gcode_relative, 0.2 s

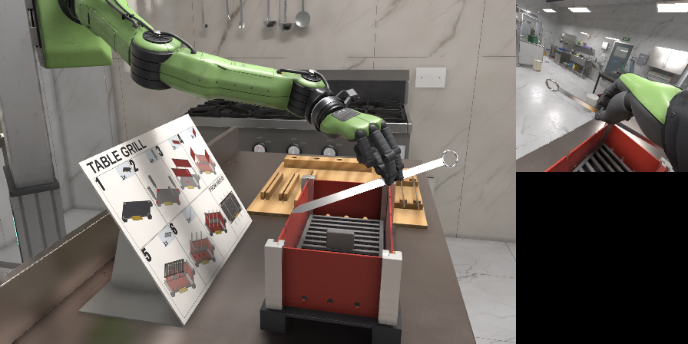R 348 -837 1093, 18 -51 -84, -25 -85 46, 0, tips 16 41 125, 24 54 126, 6 53 124, -10 41 57. Base. Camera -186 -1316 1318, 49 82 -30, 85 -52 -2

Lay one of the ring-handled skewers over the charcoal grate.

G91 G1 X-11.0 Y-2.9 Z4.2 A6.4 B0.8 C-10.0 S0.0
